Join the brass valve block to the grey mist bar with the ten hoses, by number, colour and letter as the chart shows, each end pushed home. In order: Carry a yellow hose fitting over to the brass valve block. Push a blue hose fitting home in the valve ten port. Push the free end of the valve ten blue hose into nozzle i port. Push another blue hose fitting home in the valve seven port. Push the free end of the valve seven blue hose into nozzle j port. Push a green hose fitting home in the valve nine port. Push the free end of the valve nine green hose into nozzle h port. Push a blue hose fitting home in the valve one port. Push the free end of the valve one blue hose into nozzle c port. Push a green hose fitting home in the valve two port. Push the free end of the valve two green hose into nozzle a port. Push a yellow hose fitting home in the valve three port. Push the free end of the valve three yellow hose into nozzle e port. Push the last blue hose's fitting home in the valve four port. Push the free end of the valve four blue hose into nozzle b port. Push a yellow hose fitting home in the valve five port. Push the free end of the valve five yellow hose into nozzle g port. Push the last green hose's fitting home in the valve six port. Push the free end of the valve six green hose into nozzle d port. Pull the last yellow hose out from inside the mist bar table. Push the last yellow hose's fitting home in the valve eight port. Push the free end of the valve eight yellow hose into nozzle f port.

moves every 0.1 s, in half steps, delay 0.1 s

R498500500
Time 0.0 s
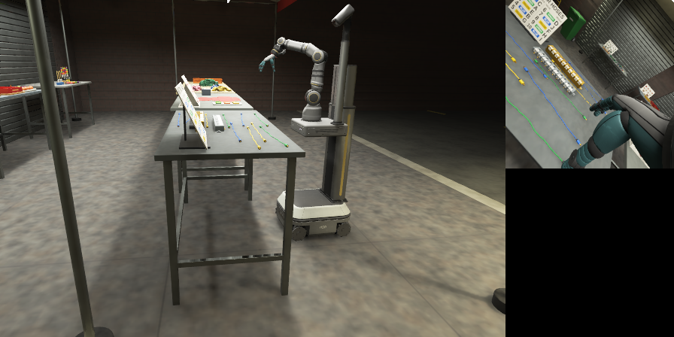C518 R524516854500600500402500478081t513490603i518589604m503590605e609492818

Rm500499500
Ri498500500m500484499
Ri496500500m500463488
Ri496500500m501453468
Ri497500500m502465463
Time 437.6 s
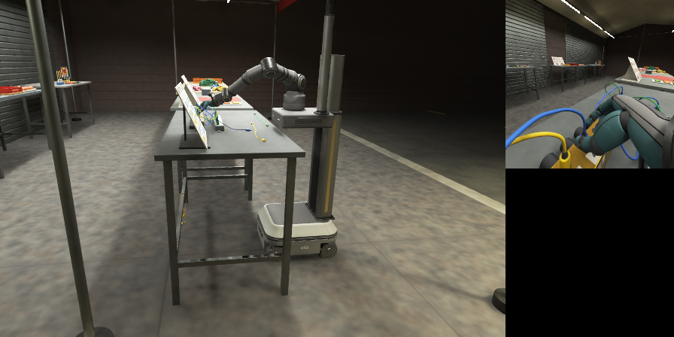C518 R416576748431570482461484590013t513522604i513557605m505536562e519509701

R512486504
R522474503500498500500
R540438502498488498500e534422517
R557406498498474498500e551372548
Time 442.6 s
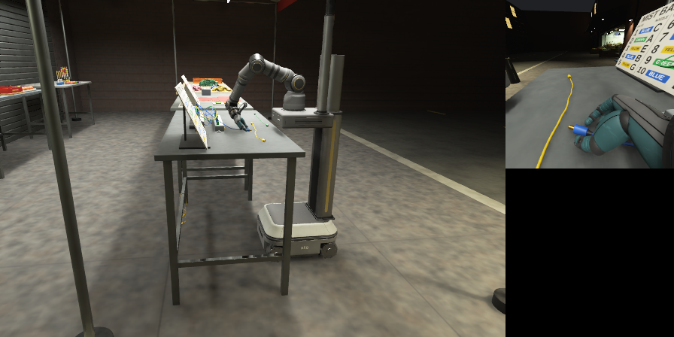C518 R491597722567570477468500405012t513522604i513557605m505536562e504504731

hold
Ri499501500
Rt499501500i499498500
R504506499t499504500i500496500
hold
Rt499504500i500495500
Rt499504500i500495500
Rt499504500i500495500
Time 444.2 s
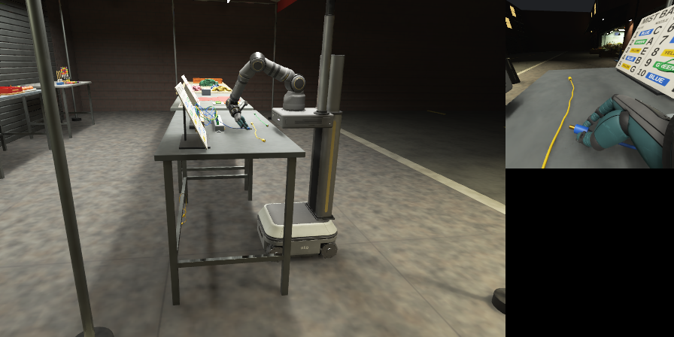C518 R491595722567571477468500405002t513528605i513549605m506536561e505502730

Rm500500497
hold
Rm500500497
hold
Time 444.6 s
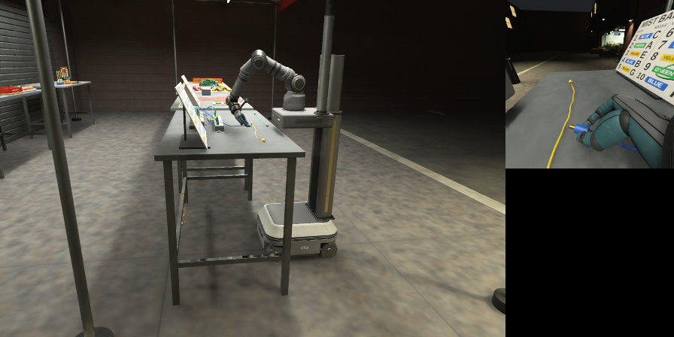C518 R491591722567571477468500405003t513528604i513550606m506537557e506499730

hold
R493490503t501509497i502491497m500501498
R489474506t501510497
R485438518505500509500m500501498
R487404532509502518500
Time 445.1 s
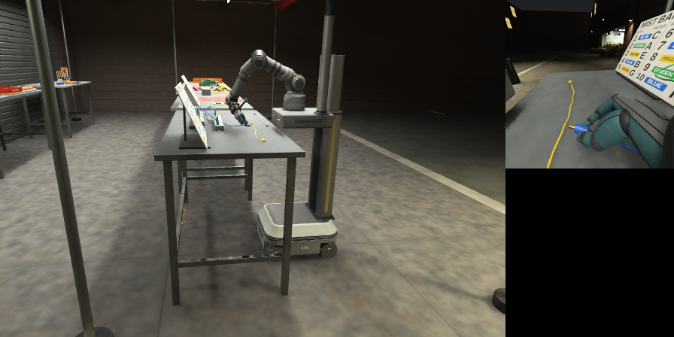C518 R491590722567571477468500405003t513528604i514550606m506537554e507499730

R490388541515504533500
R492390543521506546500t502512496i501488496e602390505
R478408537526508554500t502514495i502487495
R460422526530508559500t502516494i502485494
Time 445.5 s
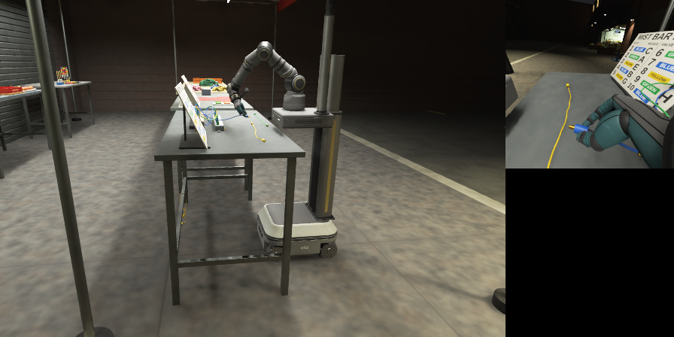C518 R488575727556581481466502406003t513528604i514550606m506538553e517485732

R441438517529508561500t502517494i503483493
R428448509529508561500t503519493i503481492
R420456504529510561500t502513496i501487495
R417460500531510563500t502511496i501489496
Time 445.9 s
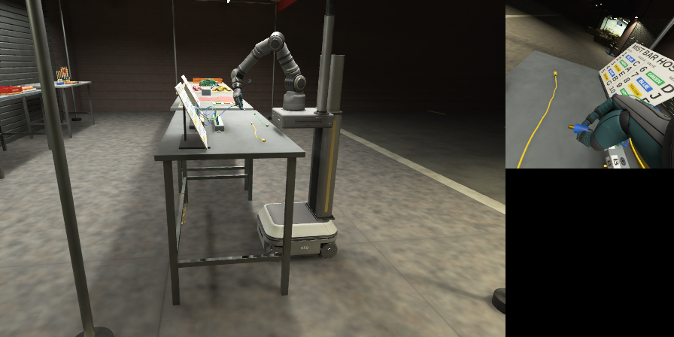C518 R482566731531595491462504408002t513529604i515549606m506538553e532474733

R415466497531510563500t501513495i502487495
R415472497531508563500t501516494i502485494
R411482497531508563500t502517494i503483493
R413494497529508563500t502519493i503481492
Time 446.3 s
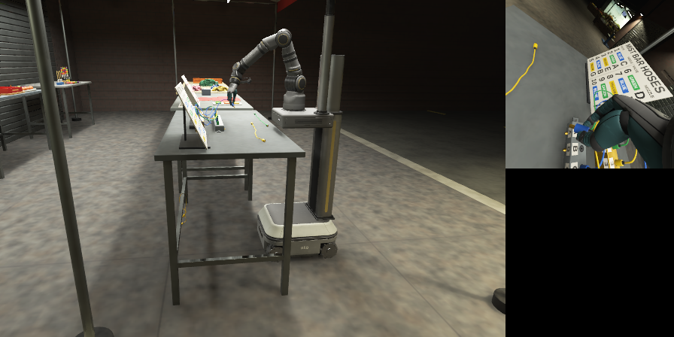C518 R466560731495600508455505411002t514528604i513549606m506538553e541469736

R422514496527508561500t502520492
R436534498526508556500i500480491
R453558501525508548500t505519492i495480490
R467578505524508544500t510517493e452534432
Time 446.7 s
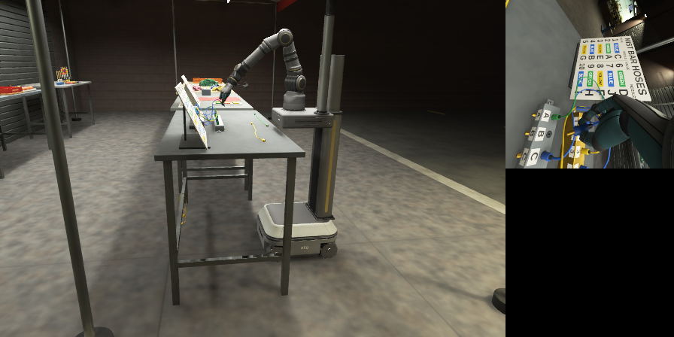C518 R453560730464591522451501413000t509532603i522547606m506538553e542469736

R476590509522508540500e442554400
R482588509519506533500t513519492i502481491e441566394
R486580512515506524500t510520492i502482492
R491562509
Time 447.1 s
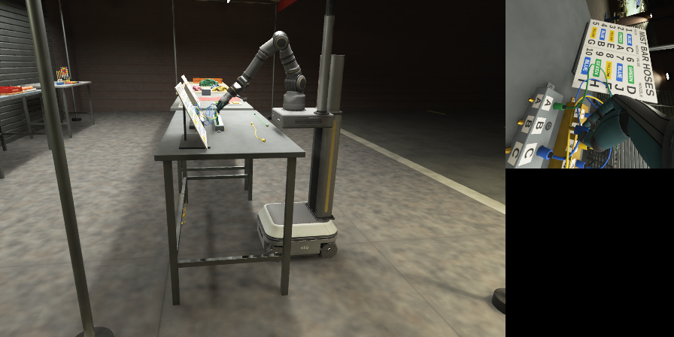C518 R448572731447579532447500415002t514528604i513548605m506538553e534475725

R497546506t500519492i503484493
R498528502t497513496i499489496
R500516502t496509498i498491497
Ri500491497
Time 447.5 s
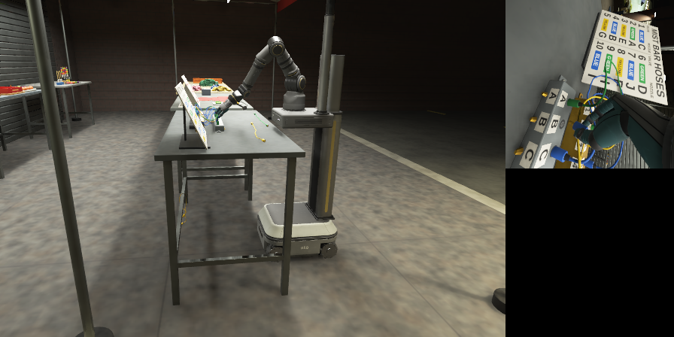C518 R447580732443574536446500416002t519529604i515549606m506538553e529482717

Rt498509497
hold
hold
R500502500512500500500
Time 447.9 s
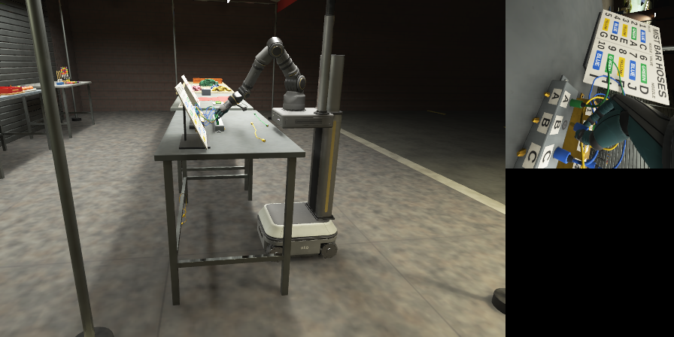C518 R447581732443574536446499416002t517529604i513550606m506538553e528483716

R498504498523500497500
R498506498527500496500t498509497
R498508498525500496500
R500510500517500496500t497509497i502489496
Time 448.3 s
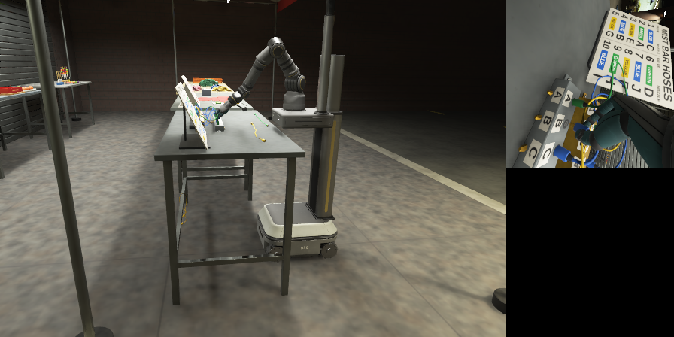C518 R447582732443571542446507416003t517529604i513550606m506538553e530483714

R500512500
R500512500
R500512502502500500500
R500510502t500511497i502488496
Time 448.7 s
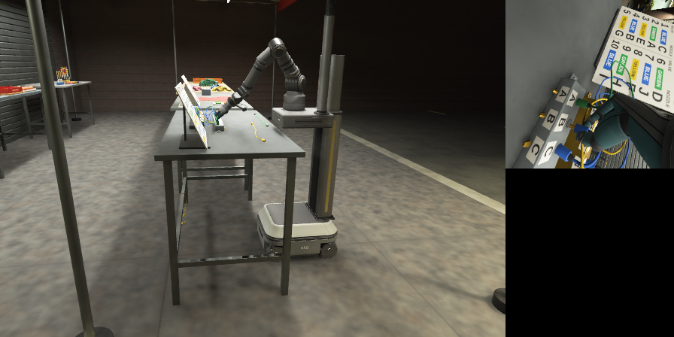C518 R447583732444569547446513417003t514528604i513549606m506538553e530485711

Rt500513496i502486495
Rt501515495i503485494
Rt501517494i503483493
Rt501519493i503481492
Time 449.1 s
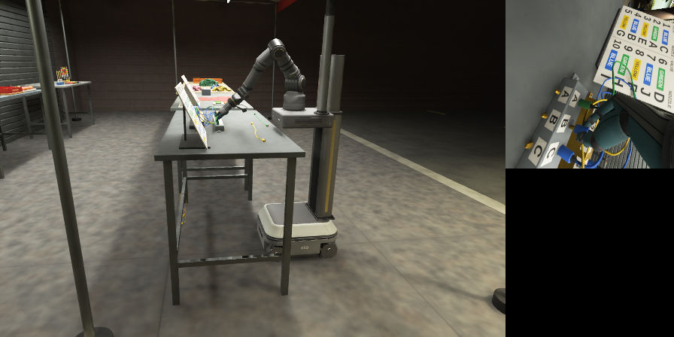C518 R447584732444568547446513417003t513528604i513549606m506538553e530486711

Rt502521492i504479491
Rt502520492
hold
R498500500t504519493i502481491
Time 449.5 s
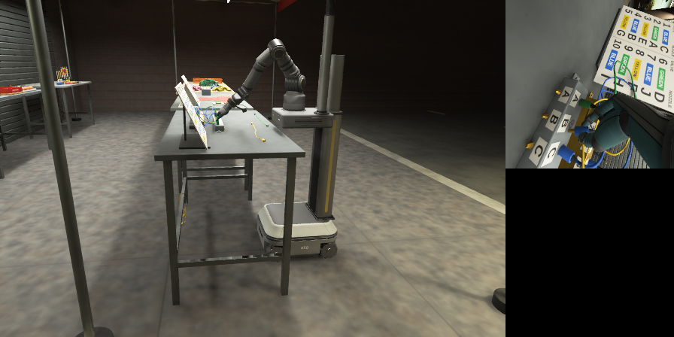C518 R447584732444568547446514417002t510529604i515548606m506538553e530486711

Rt504514496i502486495
R498496500t503510497i501490496
R500494500
R500492500t503512497i501489496
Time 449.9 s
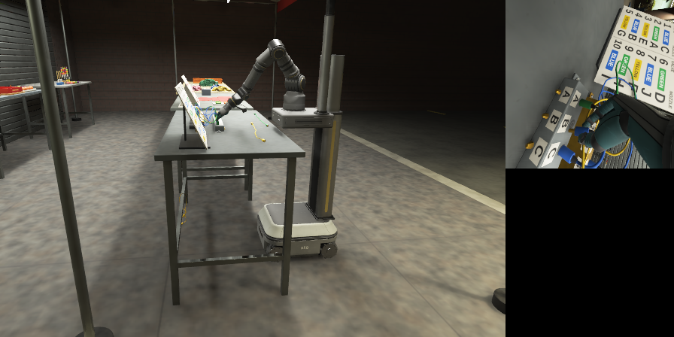C518 R447584732444568547446514417003t510528604i514548606m506538553e530486710

R500488500t504514496i502487495
R500486502t504512497i502490497
R500486502
R500490502
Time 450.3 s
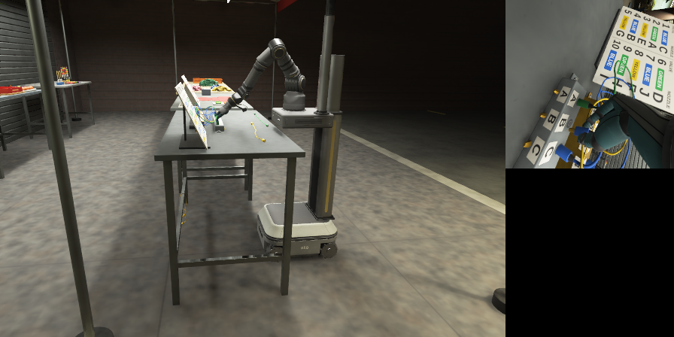C518 R447583732444568547446514417003t511527605i513548606m506538553e531485711

Ri501489496
hold
hold
hold
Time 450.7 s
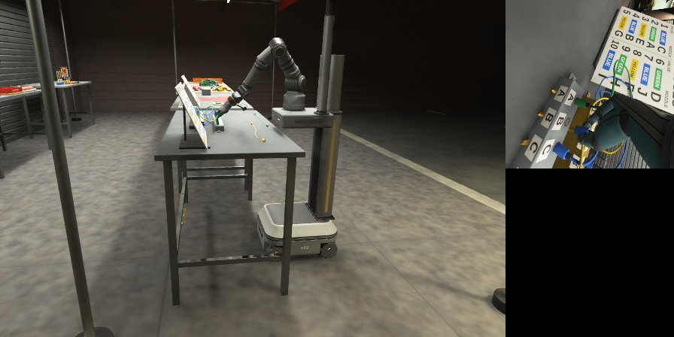C518 R447582732444568547446514417003t511527605i513548606m506538553e531484712

R500500502494500501500
R500500502487500504500
R500502502481500507500
R500502502476500509500
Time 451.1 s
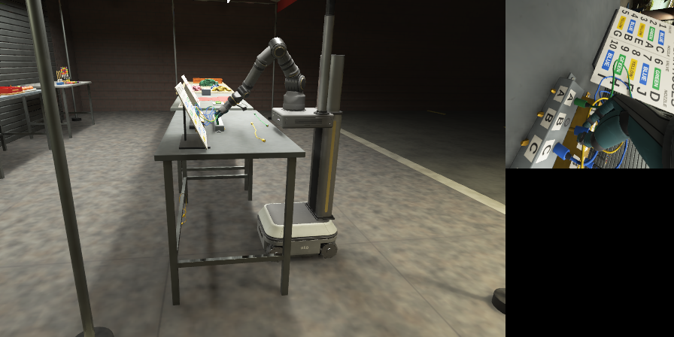C518 R447582732444569546446513417003t512527605i513548606m506538553e531484712

R500502502474500510500
R502502502474500510500
R501502504476500509500
R501502504481500507500
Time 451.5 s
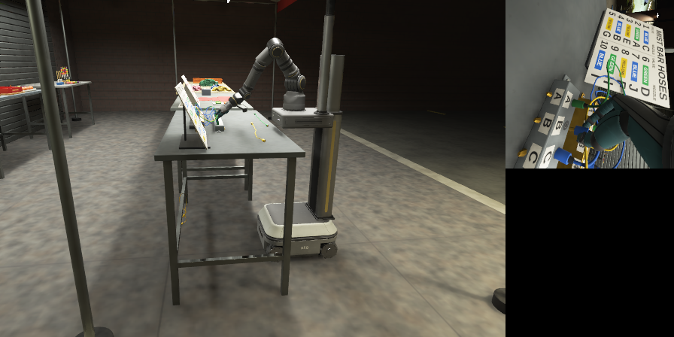C518 R447582731440571537446498416003t512527605i513548606m506538553e528484714

hold
R500502502
hold
hold
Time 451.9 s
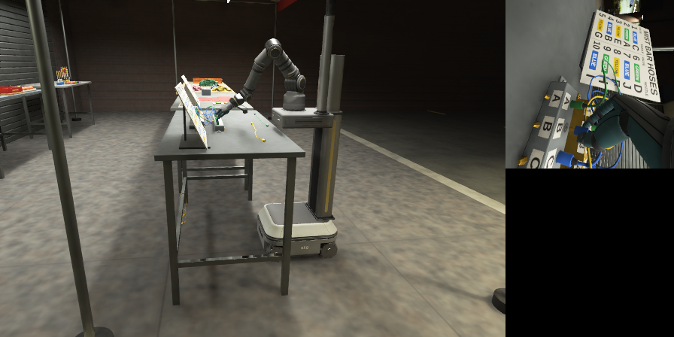C518 R447582732438572531446490416003t512527605i513548606m506538553e526485715

hold
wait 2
R498500500502500498500
R498504500
R498508500
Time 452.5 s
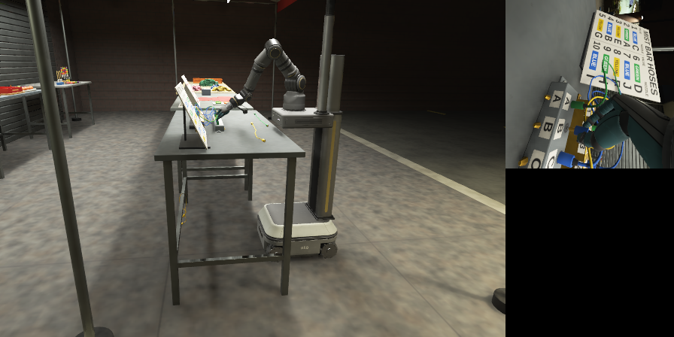C518 R447583732438572531446490416003t512527605i513548606m506538553e526485715

R500512500502500500500
R500512500
R500510500
hold
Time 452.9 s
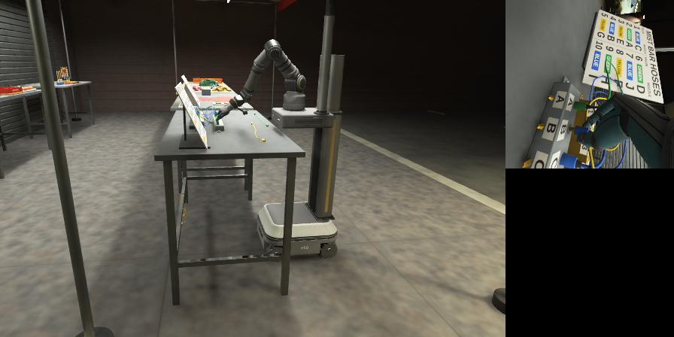C518 R447584731438572532446491416003t512527605i513548606m506538553e525486714

hold
Rt502514496i502487496
Rt503516495i503485494
Rt503518494i503483493
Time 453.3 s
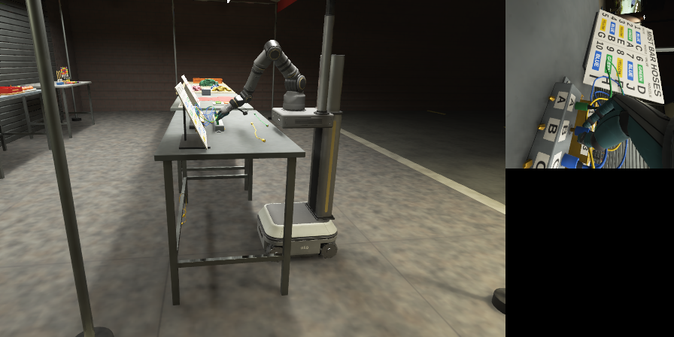C518 R447585731438572532446491416003t511528605i513548606m506538553e525487714

Rt504520493i504480492
Rt504521492i503479491
Rt504522491i504478490
R499502504
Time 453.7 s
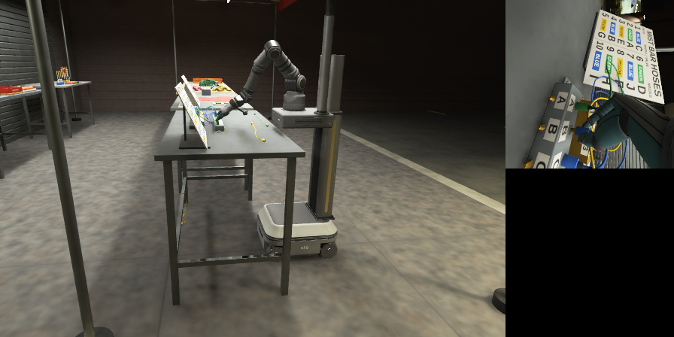C518 R447585731438572532446491416002t510528605i514548606m506538553e525487714

R501506504
R501510506
R501514506
R501514506
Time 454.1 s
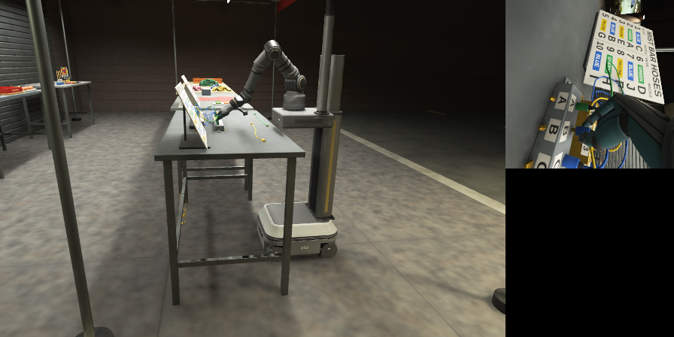C518 R447585731438572532446491416001t510529604i514548606m506538553e525487714

hold
Rt507520493
hold
hold
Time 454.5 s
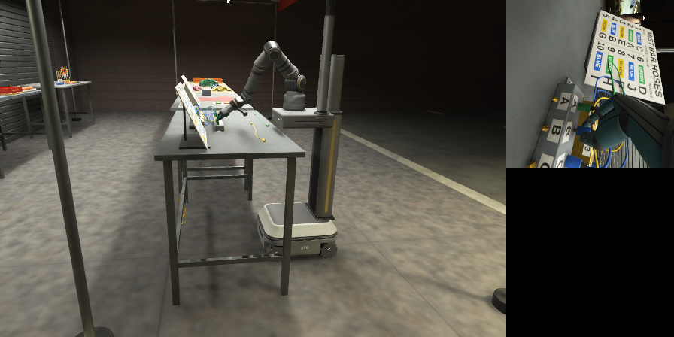C518 R448586731438572532446491416001t509530604i514549606m506538553e524488713

R499504504t506514495i502484493
R498500502t501504499i500495499
R498498502t500499500i500501500
R498496502498500498500t500499500i500501500
R495490503493500495500t500498500i500501500
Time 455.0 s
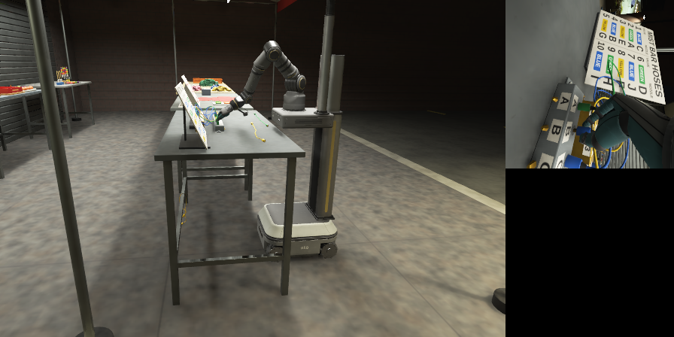C518 R448586731438572532446491416003t508529604i514550607m506538553e524488713

R495484505485498492500t500498500i500502500
R495478507481498489500t500496499i500504499
R495478507479498489500i500504499
R495484507485498492500t501499500i500502500
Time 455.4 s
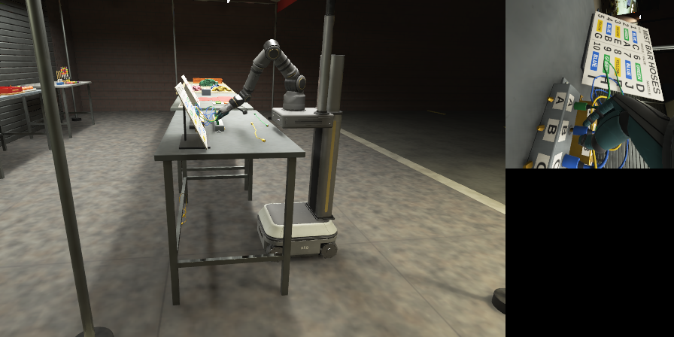C518 R447584731440575529446489416006t508526604i514552607m506538553e524486717

Rt502501500i499501500m500499503
Rt503501501i499499500m500499506
R500498502m500498506
Rt502500501m500498504
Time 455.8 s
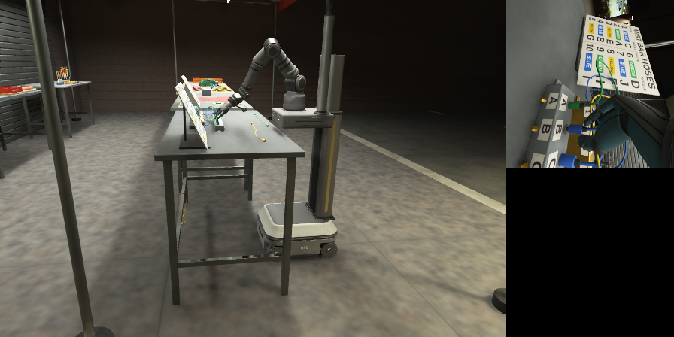C518 R447582732443579522446485417008t509525604i514555606m506537554e524484720

Rt502500500m500499503
Rt502503500i500496500m500501503
R498498500t501506500i500493500
R498496498
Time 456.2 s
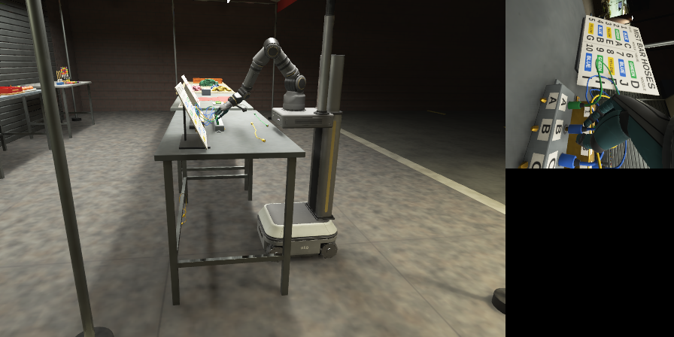C518 R447582732443579522447485417005t512526605i513552606m506536561e524484721

Rt500503499i500495498
Rt500506498i501493498m500500498
Rt501505499
Rm500500497
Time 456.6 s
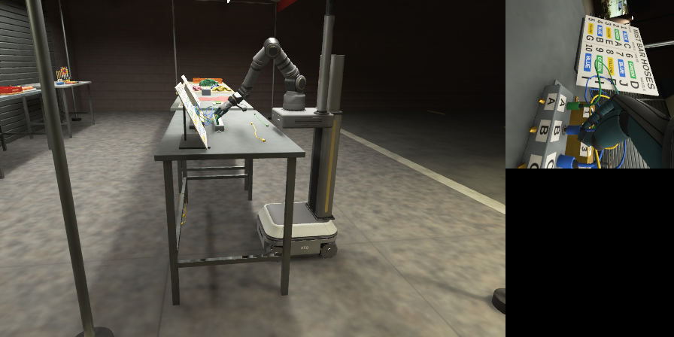C518 R447582732443579522447485417000t512530604i514547605m506537561e524483721

R500502502t501504499
R501506504m500500498
R501510504i501497499
R503514507t501503499
R501514504t501502500m500500501
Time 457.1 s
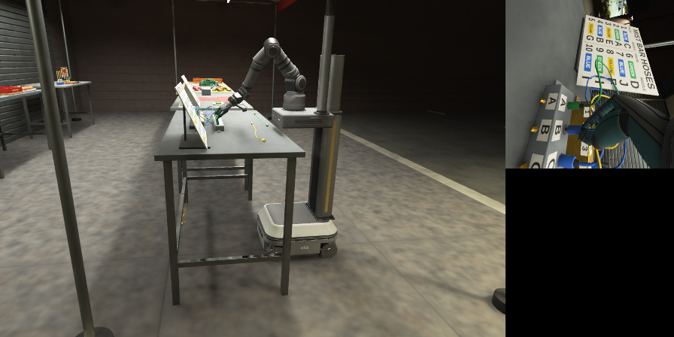C518 R447582732443579522447485417000t511531604i514547606m506537558e524484721

Rt502503500
Rt502503499i500495498
Rm500500499
Rt503502500i501495499
Rt503502500
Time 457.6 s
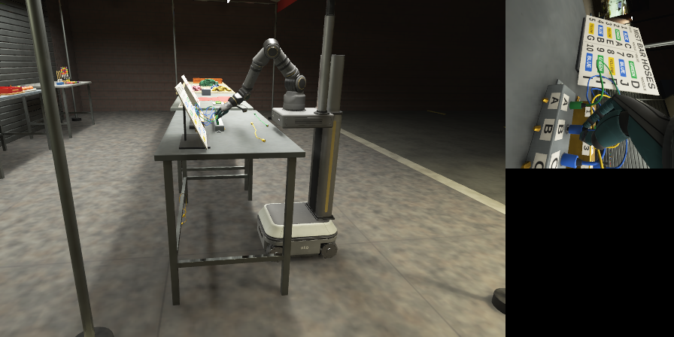C518 R447583732443579522447485417000t510532604i513548606m506537559e523484720

Rt503505499i501492498
R500508502t503506498i501491497
R499510504m500500498
R501514504t503504499i501493498
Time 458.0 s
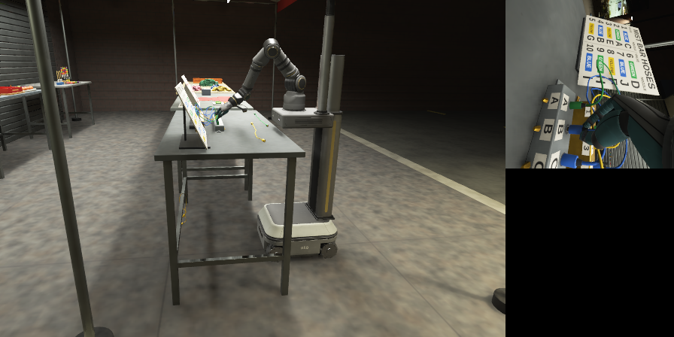C518 R447583732443579522447484417000t510532604i513548606m506536558e523484720

R501516504t503502499i501494498
R501520504t503502500i501495499m500500501
R501522506t503501500e488518488
R501524506t503502500i501494498m500500502
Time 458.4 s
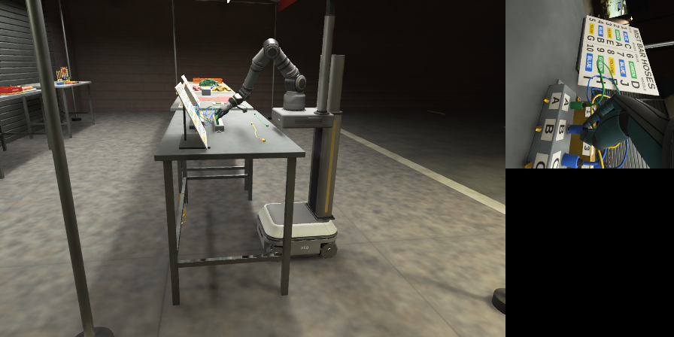C518 R447583732442579522447484417000t510532603i513549606m506537556e523485720

R501524506t504500500i501493498
R499518504i501494498
Rm499500501
R497510504t503502500i501492498
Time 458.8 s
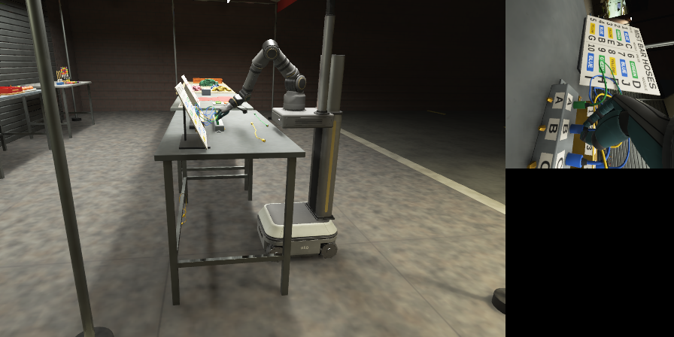C518 R447584733442579522447484417000t510533603i513550606m506537558e522486719

R498500502t505506499i502487496
Rt506507499i503485496m500500498
R498498502t506508498i503484495
Rm500500497
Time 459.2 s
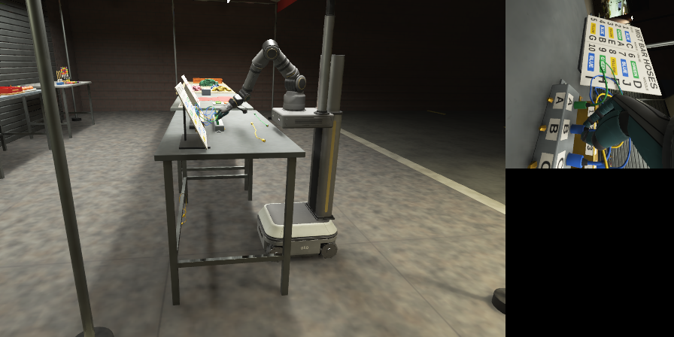C518 R447585732443579522447485417000t509533603i513551607m505537559e522486719

Rt504506499i501488496
Rt504504499i501490497m500500498
Rt503503499i500491497
Ri501492498m500501500
R500502502t503500500i501496499m500500502
R500498500t503494501i500503499
Rt503490501i500508499m500498504
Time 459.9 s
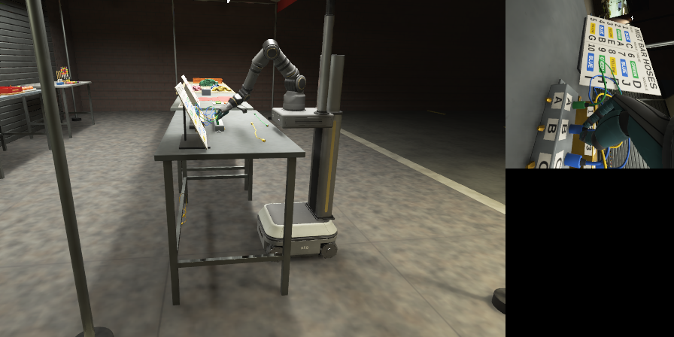C518 R447584732443579522447485417000t510532604i513549606m505537555e522485719

R500496500t502490501i499508499m500498504
R500494500t501493500m500499503
R504492501t500497500m500500502
R510486498i500501500m500501501
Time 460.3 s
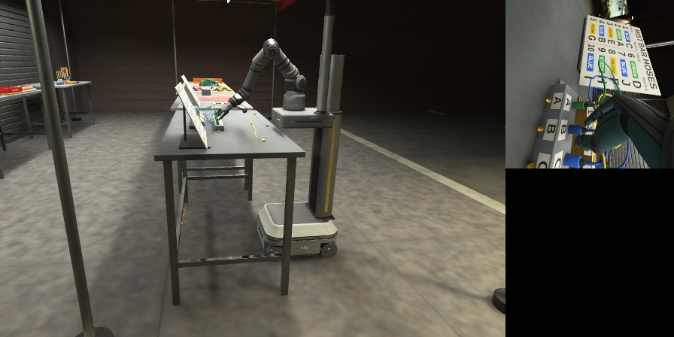C518 R447584732443579522447485417012t513522605i513557605m505535560e523485719

R518474491500498500500m500501501
R532442473500488500500m500501501
R547416454500474502500t500501500m500501501
R556418440502456502500
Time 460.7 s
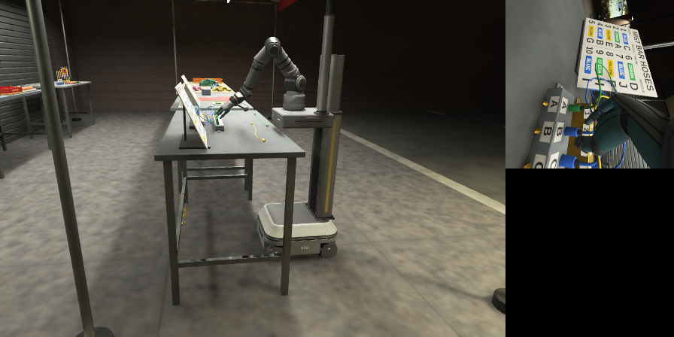C518 R450580731443579522448485416014t513520605i513558605m505536561e527481721

R557440432501440504500
R555466431501430504500
R557482432501426504500
R562490435501424504500
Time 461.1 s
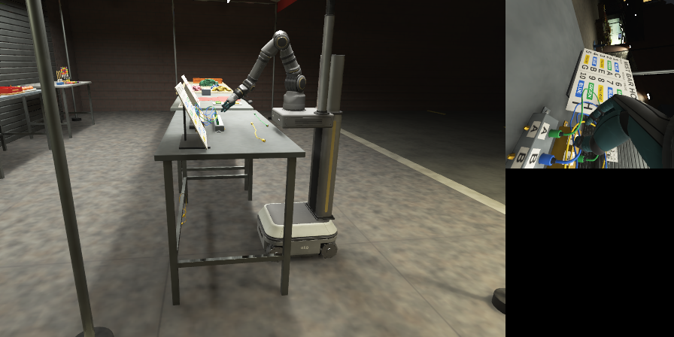C518 R458569721437578507471485405013t513521605i513558605m505537562e537472729

R566494435503424505500e500502498
R568496437503424505500e495504491
R568498437503424505500e494508485
R564500437501424504500
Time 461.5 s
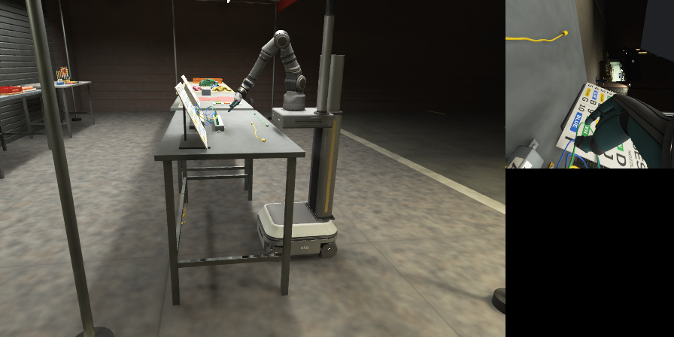C518 R468568710437576483510487401013t513521605i513558605m505537562e537472730

R562500436501424504500
R558500436502424502500
R556500436503424505500
R554500435503424505500
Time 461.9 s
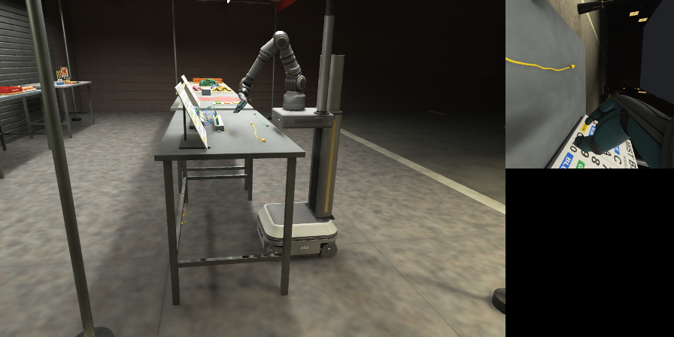C518 R477568701445575463543488411013t513521605i513558605m505537562e536473727

R554500435503424505500
R552500435501424504500
R552500435501424504500
R551502433501424504500
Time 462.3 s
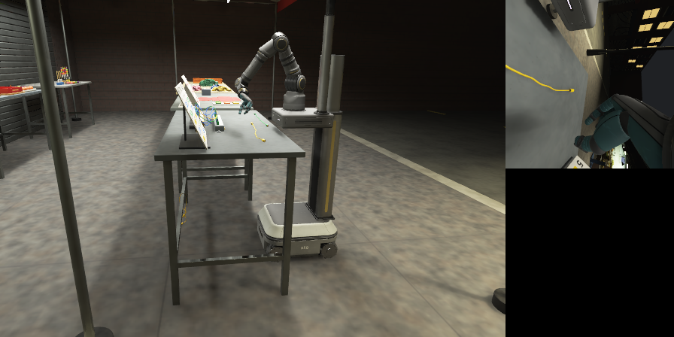C518 R487568689464575444578492438013t513521605i513558605m505537562e534476723

R551506433503424505500
R551510433503426505500
R551514433503426505500e494536446
R552520433503426505500
